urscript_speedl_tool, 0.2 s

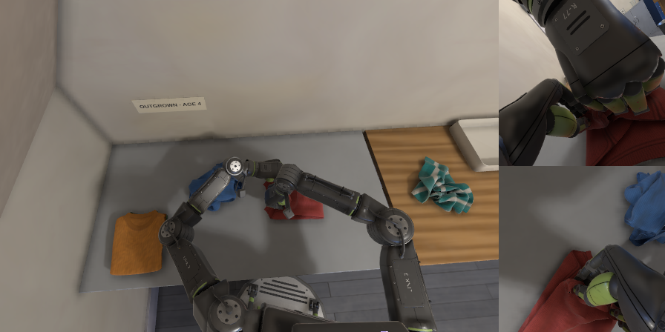R 134 860 283, 53 85 -1, -85 53 1, 0, tips 14 38 124, 20 53 126, 3 53 126, -13 47 121, -27 49 109. L 137 858 383, 54 84 2, -84 54 -1, 1, tips 15 -40 125, 22 -55 127, 4 -56 127, -13 -47 122, -28 -49 109. Base. Camera 920, 0 89 46, 100 0 0

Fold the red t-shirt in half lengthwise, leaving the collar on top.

speedl(in_tool([0.000, 0.010, 0.009, 0.02, -0.01, 0.00]), a=5) # right
rq_move(255) # right
set_thumb([0.000, 0.000, 0.000]) # right
set_index([0.000, 0.000, 0.000]) # right
set_middle([0.000, 0.000, 0.000]) # right
set_ring([0.000, 0.000, 0.000]) # right
set_little([0.000, 0.000, 0.000]) # right
speedl(in_tool([-0.001, 0.012, 0.007, 0.00, 0.00, 0.00]), a=5) # left
rq_move(255) # left
set_thumb([0.000, 0.000, 0.000]) # left
set_index([0.000, 0.000, 0.000]) # left
set_middle([0.000, 0.000, 0.000]) # left
set_ring([0.000, 0.000, 0.000]) # left
set_little([0.000, 0.000, 0.000]) # left
set_base([0.000, 0.000, 0.00])
